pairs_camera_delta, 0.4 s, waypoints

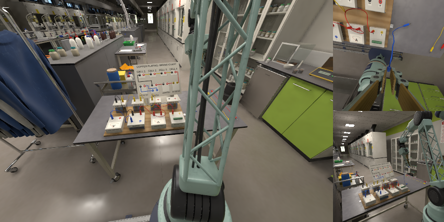R 185 -185 681, 6 98 21, 99 -9 11, 12. Base. Camera 645, 0 -78 -63

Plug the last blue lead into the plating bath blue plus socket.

position x=+102 y=-78 z=+59 rotation rx=+19.1 ry=-1.6 rz=+1.8 grip=-12 | base forward=+0 left=+0 turn_left=+0.0
